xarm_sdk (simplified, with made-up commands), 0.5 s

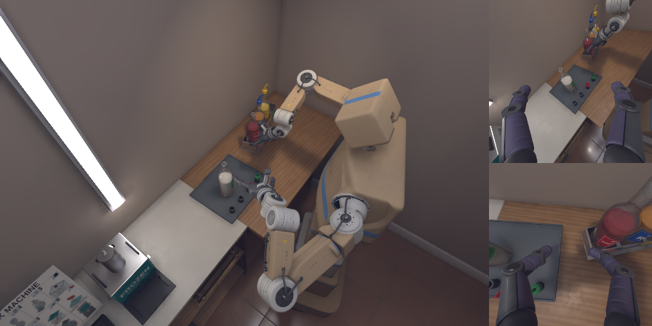R 499 -263 214, 64 -16 -75, -24 -97 0, 59, tips 0 -38 146, 0 38 147. L 370 161 487, 48 -70 -53, -87 -43 -23, 126, tips 0 75 146, 0 -74 147. Base. Camera 196 755 1397, 20 -57 -80, -94 -34 0
right.set_servo_cartesian([498.6, -262.6, 213.6, -179.9, -41.5, -14.1])
right.set_gripper_position(400)
right.move_thumb(0.0, -38.3, 146.2)
right.move_index(0.0, 37.7, 146.7)
left.set_servo_cartesian([369.6, 161.3, 487.0, -156.7, -54.5, -83.2])
left.set_gripper_position(850)
left.move_thumb(0.0, 74.6, 146.0)
left.move_index(0.0, -74.1, 146.5)
base.move(0.0, 0.0, 0.0)

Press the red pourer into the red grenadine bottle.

right.set_servo_cartesian([464.7, -146.1, 166.8, -180.3, -40.7, -11.6])
right.set_gripper_position(403)
right.move_thumb(0.0, -38.2, 146.1)
right.move_index(0.0, 38.5, 146.6)
left.set_servo_cartesian([369.2, 162.2, 487.2, -156.7, -54.4, -83.3])
